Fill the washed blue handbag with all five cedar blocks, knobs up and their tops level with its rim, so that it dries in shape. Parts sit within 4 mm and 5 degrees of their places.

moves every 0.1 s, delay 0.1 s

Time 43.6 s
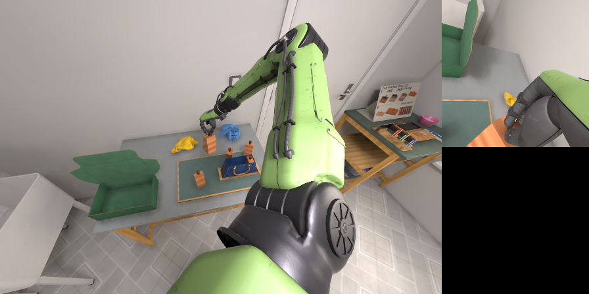C549 R489627388498600494405500530006t515536624i523552625m505561625r490543556e549530345 E451549

R518493497498482502500
R518492498498482501500
R518492498498481501500
R520490498498481502500
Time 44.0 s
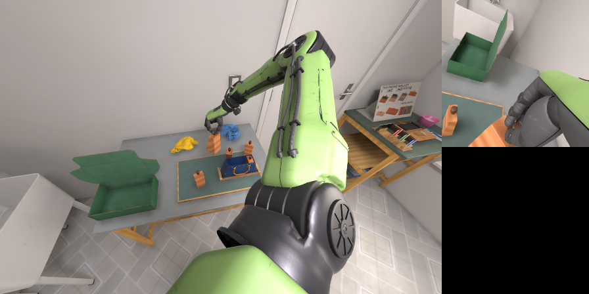C549 R496624387498600491400499507006t515536624i523552625m505561625r490543556e551532345 E451549

R521489498498482502500
R523488498498482502500
R524486498497481502500
R525486498497481502500
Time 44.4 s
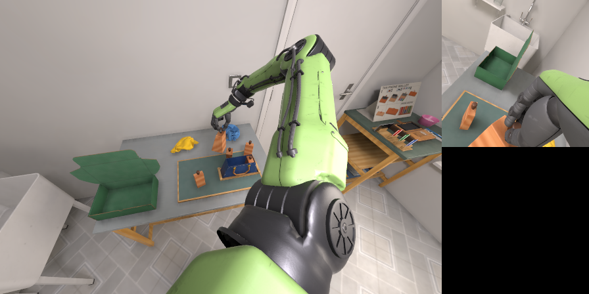C549 R505620386497599488402495480006t514536624i523552625m505561625r490543556e552534345 E451549

R526486498497482501500
R527485498497482502500
R528484498497481502500
R529484498497481502500
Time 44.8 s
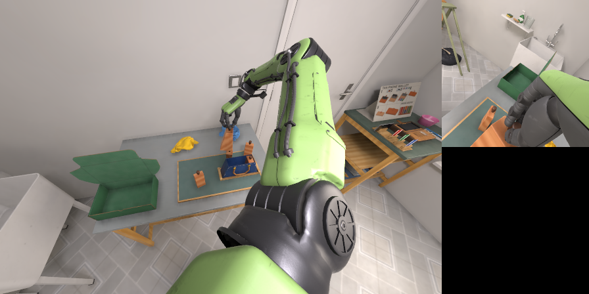C549 R518613385498599483413490452006t514536624i523552625m505561625r490543556e550536346 E451549

R526486498497484501500
R519489498498488501500
R511492499498493501500
R504496499499497500500
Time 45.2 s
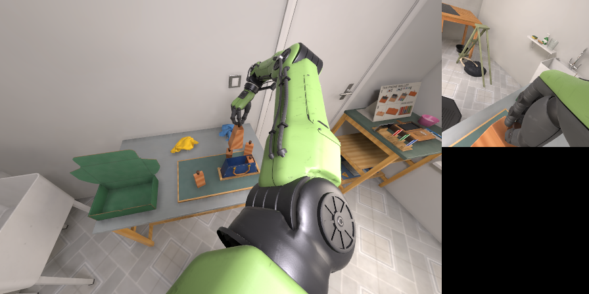C549 R526609385499598480423487438006t514536624i523552625m505561625r490543556e548538347 E451549

hold
hold
Rt497513495i501499500m500487493
R500497499
